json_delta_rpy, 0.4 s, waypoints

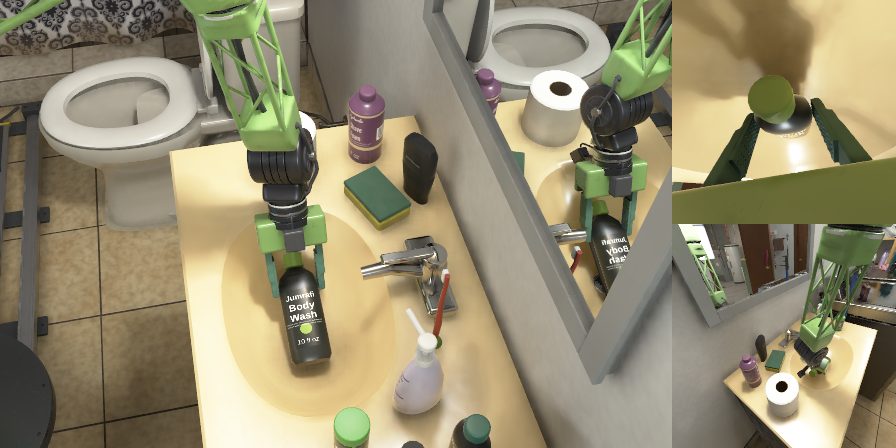R 814 95 797, 14 -40 -90, 94 33 0, 68. Camera 958 -648 1906, -7 62 -78, 99 12 1

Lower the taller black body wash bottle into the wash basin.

{"arm": {"position": {"x": -2.8, "y": 7.2, "z": -23.7}, "rotation": {"roll": 0.3, "pitch": 0.1, "yaw": -0.2}, "grip": 0.55}}
